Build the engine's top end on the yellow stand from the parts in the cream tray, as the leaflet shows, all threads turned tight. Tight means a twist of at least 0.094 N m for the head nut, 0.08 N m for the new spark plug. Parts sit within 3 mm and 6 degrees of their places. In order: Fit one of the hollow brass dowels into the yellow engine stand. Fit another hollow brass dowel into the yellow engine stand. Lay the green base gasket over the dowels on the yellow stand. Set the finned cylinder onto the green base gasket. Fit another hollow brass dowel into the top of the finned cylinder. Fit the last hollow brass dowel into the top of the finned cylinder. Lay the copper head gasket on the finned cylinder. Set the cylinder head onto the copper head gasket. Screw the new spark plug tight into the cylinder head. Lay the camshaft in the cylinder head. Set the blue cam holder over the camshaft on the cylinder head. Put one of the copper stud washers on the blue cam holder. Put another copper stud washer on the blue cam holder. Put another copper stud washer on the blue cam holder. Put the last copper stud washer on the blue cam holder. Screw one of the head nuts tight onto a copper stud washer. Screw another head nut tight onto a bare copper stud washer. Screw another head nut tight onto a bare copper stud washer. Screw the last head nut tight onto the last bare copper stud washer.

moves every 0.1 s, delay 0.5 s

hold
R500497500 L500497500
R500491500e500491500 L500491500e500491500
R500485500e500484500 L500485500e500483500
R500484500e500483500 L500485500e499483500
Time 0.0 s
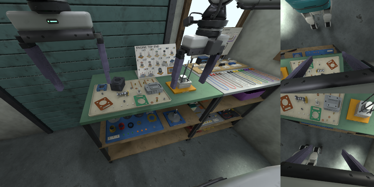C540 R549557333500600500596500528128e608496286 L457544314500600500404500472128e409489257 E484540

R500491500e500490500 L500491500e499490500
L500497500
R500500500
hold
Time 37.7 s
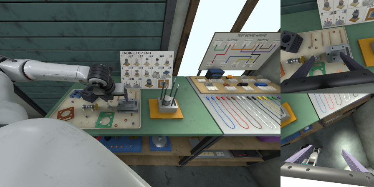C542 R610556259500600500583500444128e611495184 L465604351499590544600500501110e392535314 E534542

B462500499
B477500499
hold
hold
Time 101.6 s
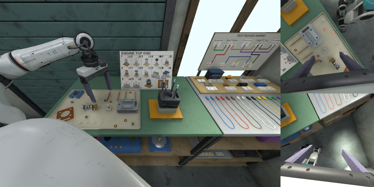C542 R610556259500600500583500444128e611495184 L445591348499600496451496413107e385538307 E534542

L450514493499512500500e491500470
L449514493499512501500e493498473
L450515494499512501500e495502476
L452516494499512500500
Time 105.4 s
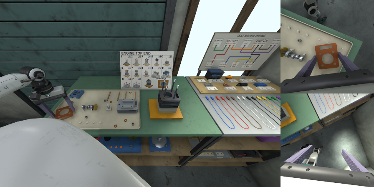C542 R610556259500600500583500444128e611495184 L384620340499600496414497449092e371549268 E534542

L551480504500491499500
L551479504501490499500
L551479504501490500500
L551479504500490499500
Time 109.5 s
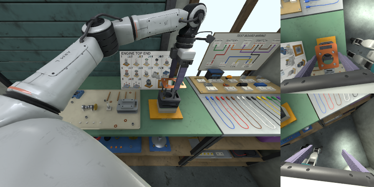C542 R610556259500600500583500444128e611495184 L543574352501600501501501400092e471518332 E534542

L498509500
L499505500
hold
hold
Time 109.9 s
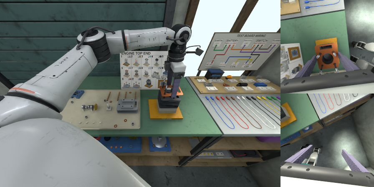C542 R610556259500600500583500444128e611495184 L543585352510599500501500400092e463525336 E534542

L500501500
L501500500
hold
L502500500
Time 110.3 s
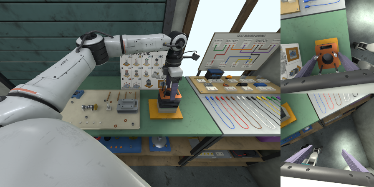C542 R610556259500600500583500444128e611495184 L543591353512599501501501400092e461527336 E534542

L503500500
hold
L502500500
hold
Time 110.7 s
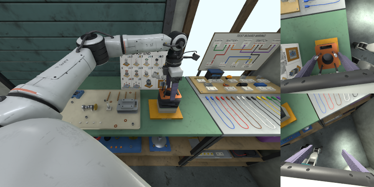C542 R610556259500600500583500444128e611495184 L543591353512599501501501400092e461527336 E534542

hold
L501500500
L500500500
L500501500500500501500
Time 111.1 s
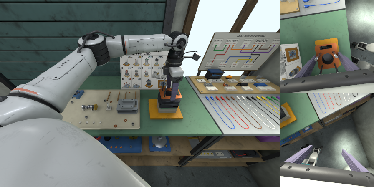C542 R610556259500600500583500444128e611495184 L544591353512599500501500400092e462527336 E534542

L500503500500500504500
L500504500500500506500
L500504500500500506500
L500503500500500505500
L500502500501500504500
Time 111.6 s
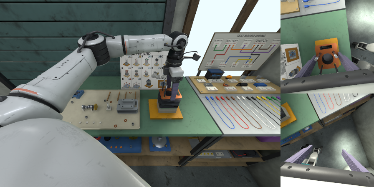C542 R610556259500600500583500444128e611495184 L543591353512599500501500400092e462527336 E534542

L500501500
hold
hold
L500501500
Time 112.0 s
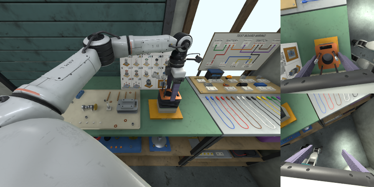C542 R610556259500600500583500444128e611495184 L543592353504600500500500400092e467527335 E534542

L500502500
hold
hold
L500501500500500501512
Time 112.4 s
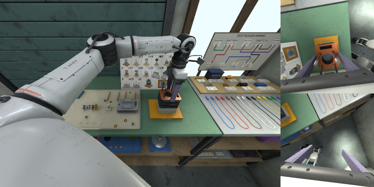C542 R610556259500600500583500444128e611495184 L543593353501600501500501400092e470527334 E534542

hold
L500501500500500500500
hold
hold
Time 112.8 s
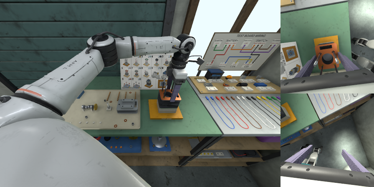C542 R610556259500600500583500444128e611495184 L543594353501600501500501400092e470527334 E534542

hold
L500487500
L500474500
L500463500
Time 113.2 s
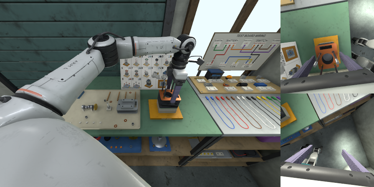C542 R610556259500600500583500444128e611495184 L543594353500600501500501400104e470527334 E534542

L500458500
L498456500e503477493
L492461500500500500506e497479495
L475481501e477490504
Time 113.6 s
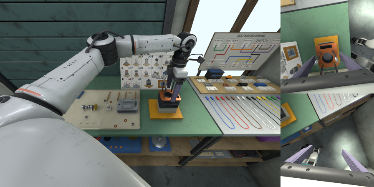C542 R610556259500600500583500444128e611495184 L543592353500600501500501400104e470526334 E534542

L459504502e457501511
L451518502
L450522501499499500500
L451524501
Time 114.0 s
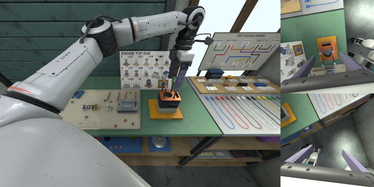C542 R610556259500600500583500444128e611495184 L543572353500600501500501400104e471518332 E534542

L451525502499500501500
L451525502
L451523502
L451523501
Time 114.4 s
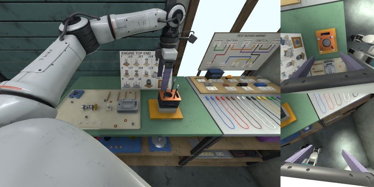C542 R610556259500600500583500444128e611495184 L528573353501600501500501400110e455517335 E534542

L452524501
L458525501
L467526501
L480528501
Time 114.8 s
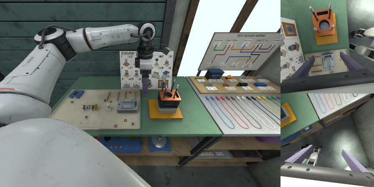C542 R610556259500600500583500444128e611495184 L506583354501600500501500400110e433523335 E534542

L491529501e493507497
L497528500e500503500
L499523500e502503501
L500513500e501505501
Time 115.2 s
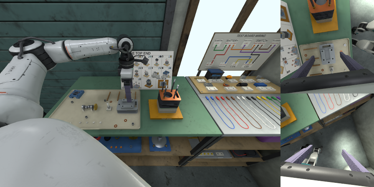C542 R610556259500600500583500444128e611495184 L484596354501600500501500400110e414530330 E534542

Le500501500
hold
hold
hold
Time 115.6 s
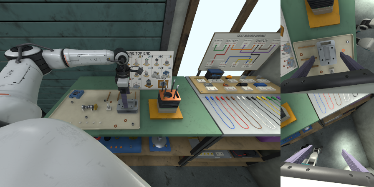C542 R610556259500600500583500444128e611494184 L480608354500600500501500400110e409533328 E534542

hold
L500508500
L501517501
L500523501
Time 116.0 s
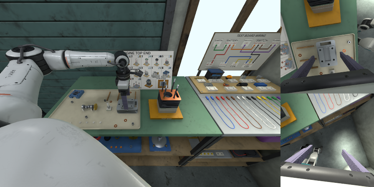C542 R610556259500600500583500444128e611495184 L480610355500600500501500400110e410534328 E534542

L500523500
L500518500
L500512500
L500507500
hold
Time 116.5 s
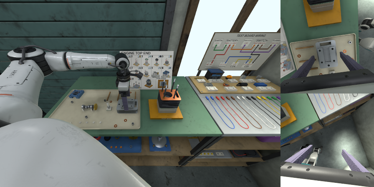C542 R610555259500600500583500444128e611495184 L480613355500600500501500400110e410535329 E534542

hold
L499499500500500500460
L499500500500500500460
L500500500500500500460
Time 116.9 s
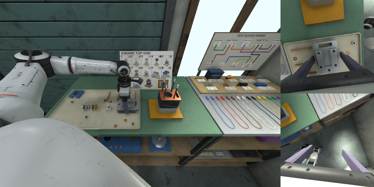C542 R610555259500600500583500444128e611495184 L480621355500600500501500400110e411538329 E534542

hold
hold
L500500500500500500460
L500500500500500500490
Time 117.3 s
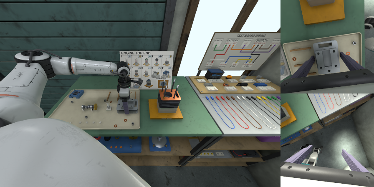C542 R610556259500600500583500444128e611495184 L480622355500600500501500400110e411538329 E534542

L500500500500500500490
L500500500500500500490
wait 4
L500487500
L500474500
L502459501
L502449500
L503448500
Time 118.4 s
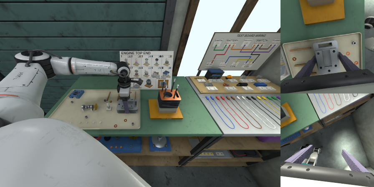C542 R610556259500600500583500444128e611495184 L480622355500600500501500400092e411538329 E534542

L505451500
L513453500e513483505
L523453500e521480508
L531454499e529479510
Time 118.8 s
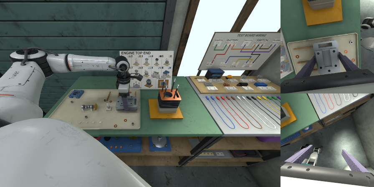C542 R610555259500600500583500444128e611495184 L479613354500600500501500400092e410536328 E534542

L536456498e535479510
L539458498e538477508
L541460499
L544465499
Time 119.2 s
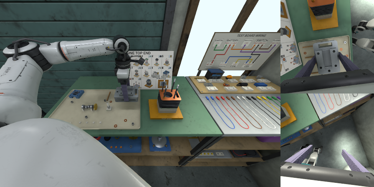C542 R610555259500600500583500444128e611494184 L481595354500600500501500400092e412530329 E534542

L547471498
L551480498
L553487497
L552494497
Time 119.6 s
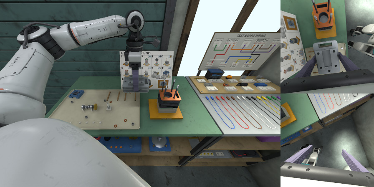C542 R610556259500600500583500444128e611495184 L497574354500600499501499400092e427521333 E534542

L548498498
L535505499
L520509500
L507506501
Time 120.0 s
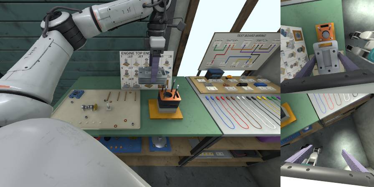C542 R610556259500600500583500444128e611495184 L518563354500600499501499400092e448514334 E534542

L501500501500499500500
hold
hold
L499497499
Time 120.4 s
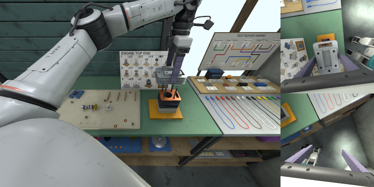C542 R610556259500600500583500444128e610495184 L538563352500600499501499400092e468513331 E534542

hold
hold
hold
hold
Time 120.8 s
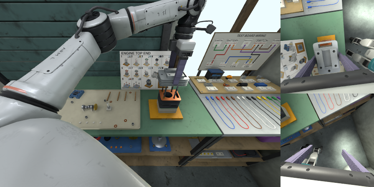C542 R610556259500600500583500444128e611495184 L540565353500600500501500400092e471514330 E534542

hold
L499496499
hold
L500496499
L500496499
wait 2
L500499498501501500500
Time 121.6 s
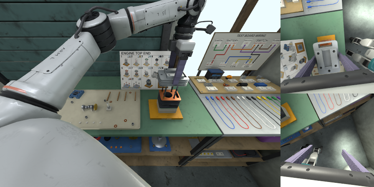C542 R610556259500600500583500444128e611495184 L540565353500600500501500400092e470514331 E534542

L500502498
L499503498
L499502499
L499500499
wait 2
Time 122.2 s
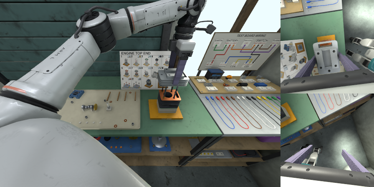C542 R610556259500600500583500444128e611495184 L540566352500600500501500400092e470514331 E534542

hold
L500507499
L500519499
L500530500
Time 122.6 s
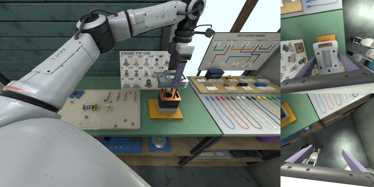C542 R610556259500600500583500444128e611495184 L540568352500600500501500400092e469515331 E534542

L500533500
L499528499
L499519499e498507502
L500512499e500504501
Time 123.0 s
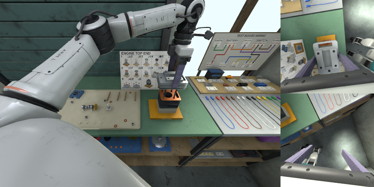C542 R610556259500600500583500444128e611495184 L540571352500600501501501400092e469516332 E534542

L500508499e500504501
Le500500500
hold
hold
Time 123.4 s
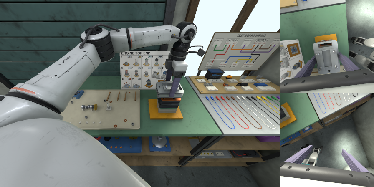C542 R610556259500600500583500444128e611495183 L540585352500600501501501400092e467523334 E534542

hold
L500501499500500500512
hold
hold
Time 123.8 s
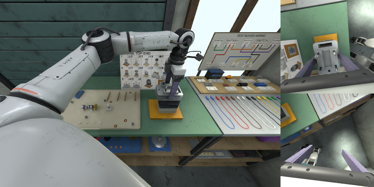C542 R610556259500600500583500444128e611495184 L540589352500600500501500400092e467524334 E534542

hold
hold
hold
hold
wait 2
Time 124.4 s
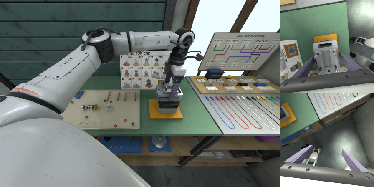C542 R610556259500600500583500444128e611495184 L540589352500600500500500400104e467524334 E534542

hold
L500500501
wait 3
L500488500
L500475500
L500465500
